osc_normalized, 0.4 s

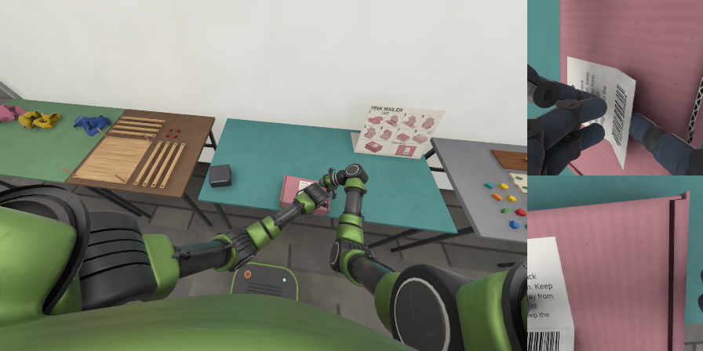R 558 -234 888, 4 8 -100, -7 -99 -9, 126, tips 0 -77 145, 12 74 147, -12 74 147. L 514 -156 907, 67 -5 -74, -74 5 -67, 15, tips 0 17 146, 12 -15 146, -12 -15 147. Base. Camera 101 7 1729, 52 7 -85, 14 -99 0

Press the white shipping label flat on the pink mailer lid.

[0.001, -0.002, -0.002, -0.002, -0.008, 0.003, -1.00, 0.000, 0.000, 0.000, 0.000, 0.000, 0.000, 0.000, 0.000, 0.000, -0.023, 0.003, 0.006, 0.000, 0.000, 0.000, 0.66, 0.000, 0.010, 0.001, 0.000, 0.000, 0.000, 0.000, 0.000, 0.000, 0.000, 0.000, 0.000]
